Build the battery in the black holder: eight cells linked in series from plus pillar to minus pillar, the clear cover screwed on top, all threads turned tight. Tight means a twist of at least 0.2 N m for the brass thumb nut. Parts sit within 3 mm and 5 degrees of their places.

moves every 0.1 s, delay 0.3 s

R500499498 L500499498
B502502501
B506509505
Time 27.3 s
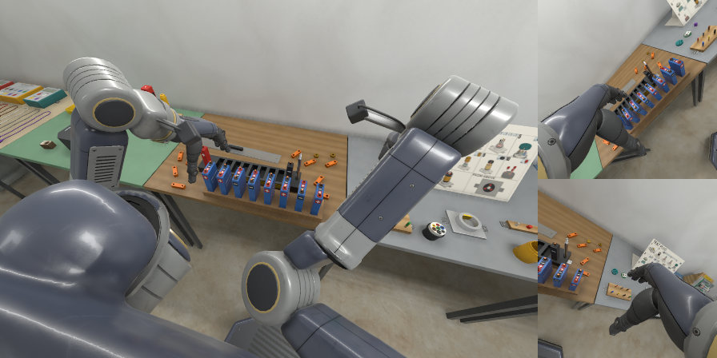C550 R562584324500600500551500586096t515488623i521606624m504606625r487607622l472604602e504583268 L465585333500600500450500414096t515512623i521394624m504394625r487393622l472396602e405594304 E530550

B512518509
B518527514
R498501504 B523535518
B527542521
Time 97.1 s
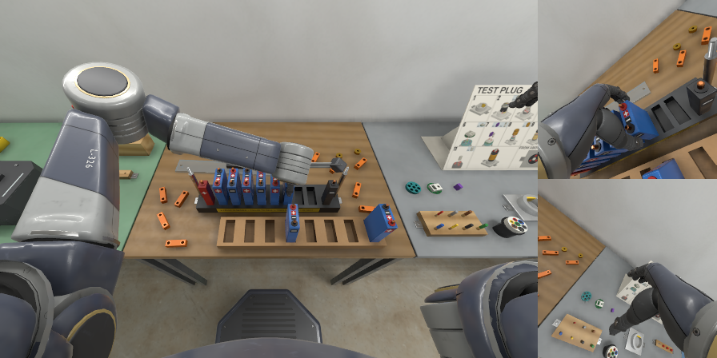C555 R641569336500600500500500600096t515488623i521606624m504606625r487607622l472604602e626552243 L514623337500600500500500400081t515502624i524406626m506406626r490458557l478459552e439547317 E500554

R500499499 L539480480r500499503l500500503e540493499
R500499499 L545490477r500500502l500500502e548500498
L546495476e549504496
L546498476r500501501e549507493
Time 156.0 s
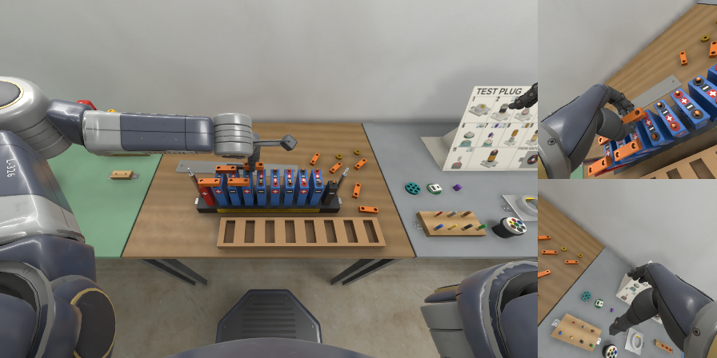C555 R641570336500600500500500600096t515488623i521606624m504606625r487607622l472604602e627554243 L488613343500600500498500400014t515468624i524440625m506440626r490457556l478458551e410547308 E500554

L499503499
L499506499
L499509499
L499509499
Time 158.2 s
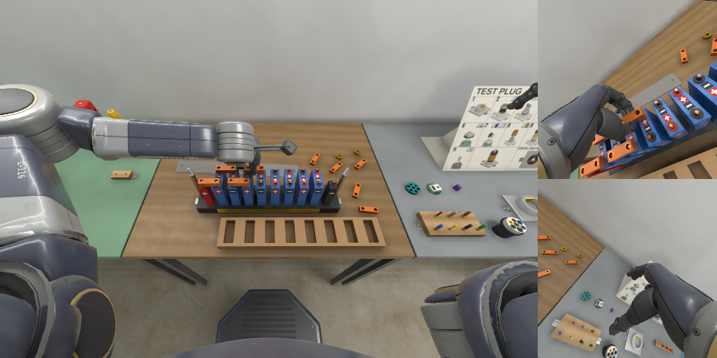C555 R640570336500600500499500600096t515489623i523603625m506605625r490540567l479539560e627554244 L488617343500600499499499400014t515468624i524440625m506440626r490457556l478458551e410550308 E500554

R467531526501490500500t500513500i500487500m500488500e498515520 L499499499t500506500i500493500m500493500r500501502l500501501
R467531526500490500500t500512500i500488500m500488500 L499492499t500504500r500502506l501502505e500493499
R467530525500489500500t500511500i500489500m500488500 L499480499m500496499r500502506l500501504
R467531525501489500500t500510500i500495500m500489500 L488474498i500499500r500503504l501502504
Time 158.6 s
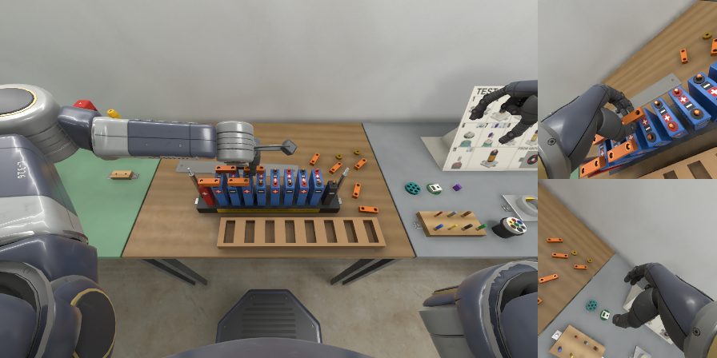C555 R629582346500600500486500599065t515506624i524585625m506588625r490540566l479539560e626561250 L488617343500600499499499400019t515471624i524437625m506437626r490457556l478458551e410550308 E500554

R467532525501490500500t500507500i500496500m500495500 L469477496r500500504l500501504
R466531526500490500500t500503500m500496500 L453482494l501501504e461489468
R466530526500489499500t500499500i500499500m500499500 L447486494r500499503l500499503e457493461
R468532524501489499500t500506499i500496499m500495499r500500499l500500499 L447489494500500500500r500500502l501500502e458509459
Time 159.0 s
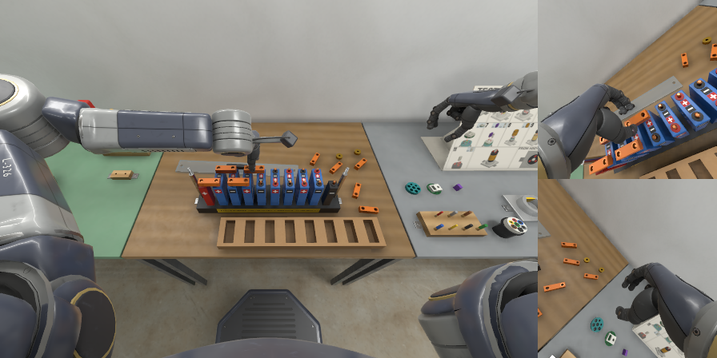C555 R615596357500600500471500596037t515520624i524571625m506573625r490540566l479539560e624567259 L487610343500600500499500400029t514475624i524431625m506431625r490460562l478460555e408546306 E500554

R470535523501490500500t500502500i500499500m500499500r501500500l500500499 L448490494e461515456
R473538522501489500500t500506499i500497499m500497499r500500499 L448490494e466509452
R477542519500488500500t500498500i500502500m500502500r500500501l500500501 L448490494e471504449
R483545513500489500500l500500501 L448490494e476504448
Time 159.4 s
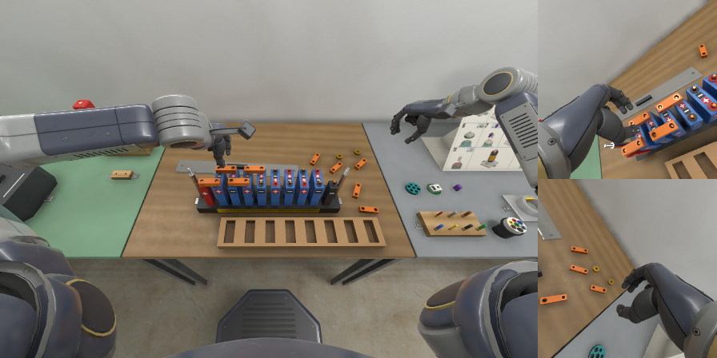C555 R601610369500600500455500589031t515523624i524569625m506569625r490540566l479539560e620574271 L466603341500600500499500400029t514475624i524431625m506431625r490460565l479461559e390545290 E500554

R491548506501490500500i500502501 L447490495e482503449
R497544501501491500500 L447490495e487504452
R500535499501494500500r500500499 L448490494e491506456
R500522499501497500500 L448490494e494506459
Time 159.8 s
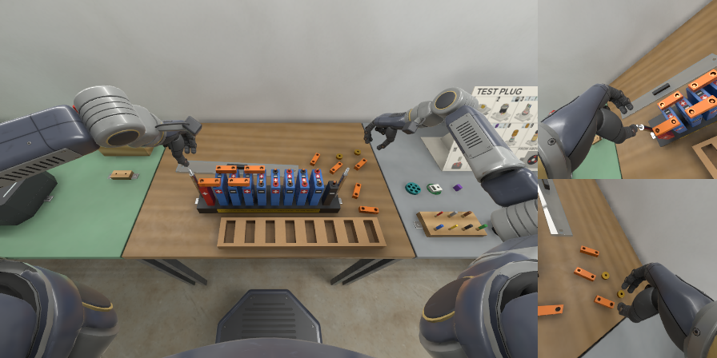C555 R591629377500600499441501581028t515525624i524569625m506569625r490540566l479539560e612582281 L443599339501600500499500400029t514475624i524431625m506431625r490460566l479461560e377548267 E500554

R500509499 L449490494500499500500
R500501499 L455491495
R500499499500500500500 L464493495
L477495497
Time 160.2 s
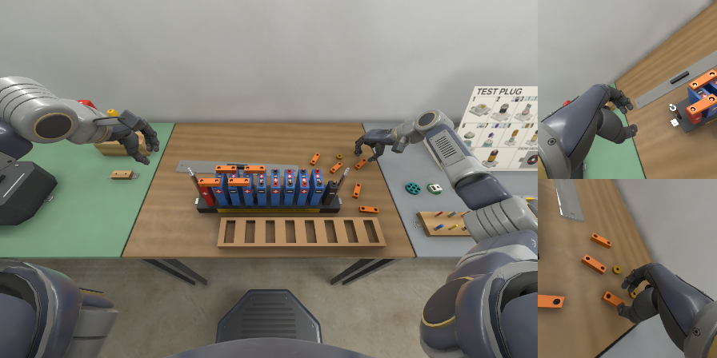C555 R591645378500600500433500574030t515524624i524569626m506570625r490540566l478539560e608589284 L420595337501600500500500400029t514475624i524431625m506431625r490460566l479461560e372550247 E500554

L490498498
L498499499500500501500
hold
hold
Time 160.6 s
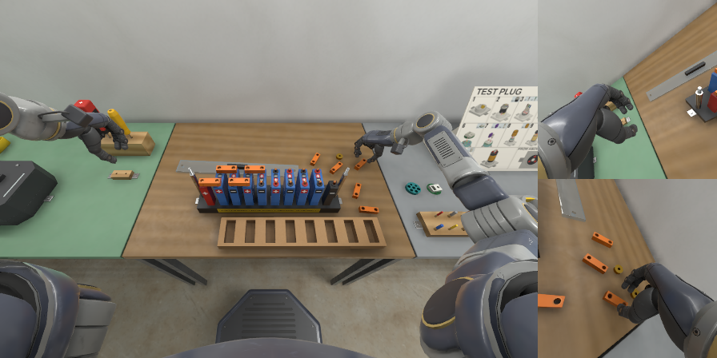C555 R591645378500600500433500574030t515524624i524569626m506570625r490540566l478539560e608589284 L405592335501600500500500400029t514475624i524431625m506431625r490460566l479461560e372553238 E500554

L501500499
R500500499
R500508499
R500517498
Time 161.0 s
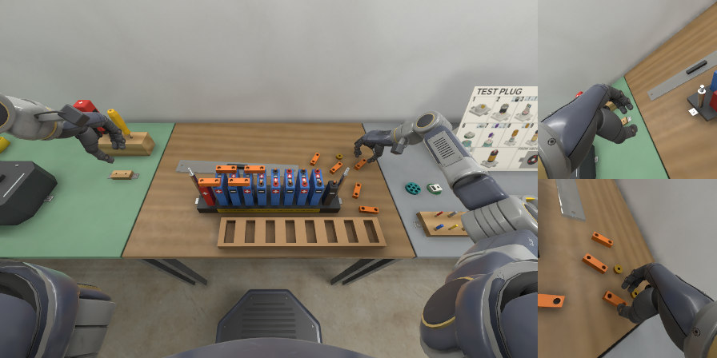C555 R591645378500600500433500574030t515524624i524569626m506570625r490540566l478539560e607589284 L404592335500600500500500400029t514475624i524431625m506431625r490460566l479461560e372553238 E500554

R500518498499501500500
R500515499t500503501i500495500m500497501
R500509499t500511501i500488500m500489501
R500504499t500511500i500491500m500488500
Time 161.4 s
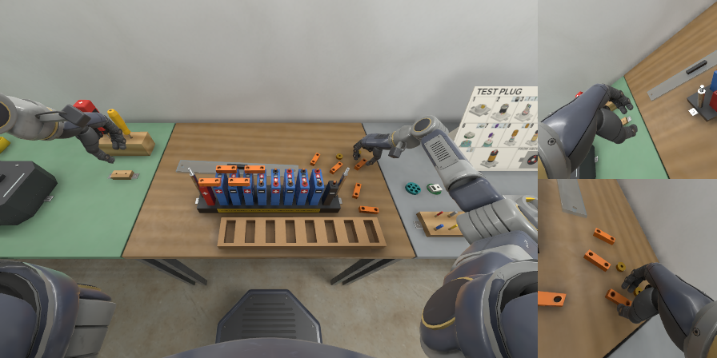C555 R591650378500600500433500574030t515524624i524569626m506570625r490540566l478539560e606590284 L404592335500600500500500400029t514475624i524431625m506431625r490460566l479461560e372553238 E500554

Rt500506499i500493499m500494499
Rt500503499
Rt501509497i499495498m500497498r500500499l500500498
Rt502515496i498493498m500494498r500500497l501500497
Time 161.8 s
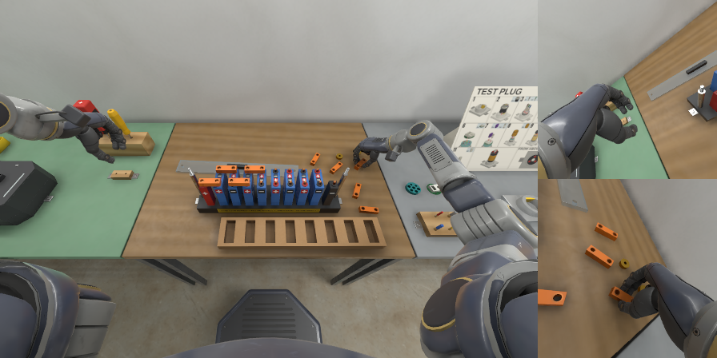C555 R591654378500600499434500575015t515531625i524561626m506561626r490540566l478539560e605592285 L404592335500600500500500400029t514475624i524431625m506431625r490460566l479461560e372553238 E500554

Rt502517495m500493497
Ri499492497r500500497l501501497
Rt502515495i499492497r500500497
Rl501500498
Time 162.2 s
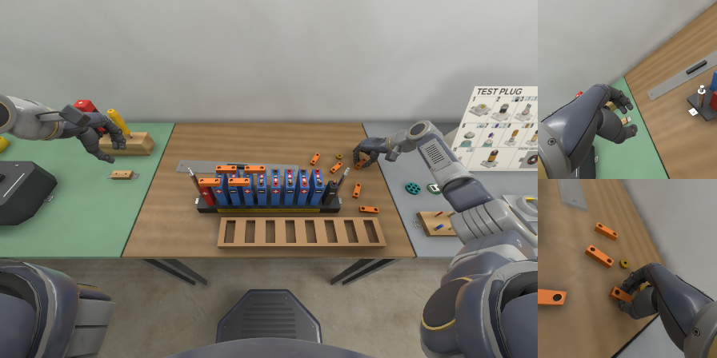C555 R591654378500600499434500575013t515532624i524560626m506561626r490540564l479539558e605592285 L404592335500600500500500400029t514475624i524431625m506431625r490460566l479461560e372553238 E500554

R500497499r500500497l500500498
R500485498500501500500
R500470498500504500500r500501497l500500498e511488495
R499457497501507500500e516483492
